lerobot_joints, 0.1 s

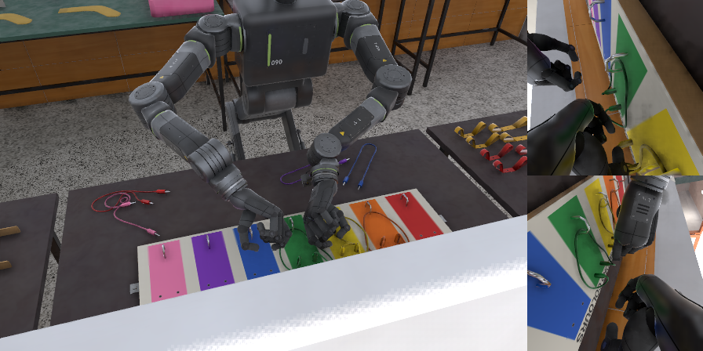R joints 83 42 -69 68 90 -40 -77, 737 -255 86, 69 -15 -71, 22 98 0, 13, tips 18 27 106, 18 67 108, 7 44 74, -10 40 66, -22 39 59. L joints 86 0 -92 60 14 -45 10, 725 -85 48, 78 35 -52, -42 91 -3, 11, tips 18 -28 106, 18 -66 108, 6 -44 73, -10 -41 65, -22 -39 59. Torso joints 191. Base. Camera 1251 -389 748, -74 19 -65, 26 96 -1
{"right_j1.pos": 82.6, "right_j2.pos": 42.0, "right_j3.pos": -69.3, "right_j4.pos": 67.8, "right_j5.pos": 89.8, "right_j6.pos": -39.9, "right_j7.pos": -76.6, "right_grip.pos": 13, "right_thumb_x.pos": 17.9, "right_thumb_y.pos": 27.5, "right_thumb_z.pos": 106.1, "right_index_x.pos": 17.5, "right_index_y.pos": 66.6, "right_index_z.pos": 107.6, "right_middle_x.pos": 6.5, "right_middle_y.pos": 43.8, "right_middle_z.pos": 74.1, "right_ring_x.pos": -10.0, "right_ring_y.pos": 40.0, "right_ring_z.pos": 66.0, "right_little_x.pos": -21.6, "right_little_y.pos": 39.3, "right_little_z.pos": 59.4, "left_j1.pos": 85.8, "left_j2.pos": -0.5, "left_j3.pos": -92.5, "left_j4.pos": 59.9, "left_j5.pos": 14.5, "left_j6.pos": -44.9, "left_j7.pos": 9.8, "left_grip.pos": 12, "left_thumb_x.pos": 17.6, "left_thumb_y.pos": -28.4, "left_thumb_z.pos": 106.4, "left_index_x.pos": 17.8, "left_index_y.pos": -65.7, "left_index_z.pos": 108.0, "left_middle_x.pos": 5.9, "left_middle_y.pos": -43.6, "left_middle_z.pos": 73.4, "left_ring_x.pos": -10.1, "left_ring_y.pos": -40.5, "left_ring_z.pos": 65.3, "left_little_x.pos": -21.7, "left_little_y.pos": -39.1, "left_little_z.pos": 58.6, "t1.pos": 191.0, "forward.pos": 0.0, "left.pos": 0.0, "turn_left.pos": 0.0}

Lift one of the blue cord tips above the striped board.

{"right_j1.pos": 82.6, "right_j2.pos": 42.0, "right_j3.pos": -69.3, "right_j4.pos": 67.8, "right_j5.pos": 89.7, "right_j6.pos": -39.9, "right_j7.pos": -76.6, "right_grip.pos": 13, "right_thumb_x.pos": 17.9, "right_thumb_y.pos": 27.3, "right_thumb_z.pos": 106.2, "right_index_x.pos": 17.5, "right_index_y.pos": 66.7, "right_index_z.pos": 107.6, "right_middle_x.pos": 6.5, "right_middle_y.pos": 43.8, "right_middle_z.pos": 74.3, "right_ring_x.pos": -10.0, "right_ring_y.pos": 39.9, "right_ring_z.pos": 66.0, "right_little_x.pos": -21.4, "right_little_y.pos": 39.3, "right_little_z.pos": 58.9, "left_j1.pos": 88.6, "left_j2.pos": 2.4, "left_j3.pos": -90.5, "left_j4.pos": 69.3, "left_j5.pos": 15.7, "left_j6.pos": -53.2, "left_j7.pos": 13.6, "left_grip.pos": 12, "left_thumb_x.pos": 17.5, "left_thumb_y.pos": -28.1, "left_thumb_z.pos": 106.5, "left_index_x.pos": 17.4, "left_index_y.pos": -65.9, "left_index_z.pos": 107.8, "left_middle_x.pos": 5.9, "left_middle_y.pos": -43.6, "left_middle_z.pos": 73.8, "left_ring_x.pos": -10.2, "left_ring_y.pos": -40.5, "left_ring_z.pos": 65.6, "left_little_x.pos": -20.7, "left_little_y.pos": -38.9, "left_little_z.pos": 60.0, "t1.pos": 191.2, "forward.pos": 0.0, "left.pos": -0.1, "turn_left.pos": 0.0}
